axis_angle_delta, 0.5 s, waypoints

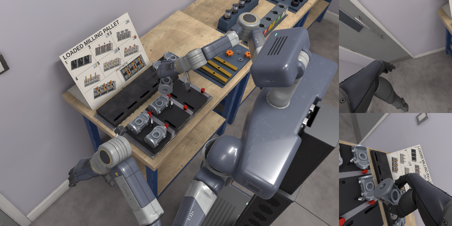R 502 -118 180, 17 -30 -94, 87 49 0, 48, tips 15 15 124, 23 79 125, 6 78 125, -10 42 56, -22 41 51. L 403 439 271, -14 7 -99, -93 -35 10, 96, tips 15 12 123, 21 -106 124, 4 -106 125, -13 -107 122, -28 -104 102. Base. Camera -4 662 1215, 31 -50 -81, -83 -56 3

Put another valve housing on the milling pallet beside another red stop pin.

right position: -5.7 3.0 -3.5; rotation: 0.00 0.00 -1.00 21.1; gripper: 3.4; thumb: 0.2 4.2 -1.4; index: -0.2 -2.3 -0.5; middle: -0.1 -2.2 -0.7; ring: 0.0 0.0 0.0; little: 0.1 -0.1 0.0
left position: 0.0 0.0 0.0
base: 0.0 0.0 0.0
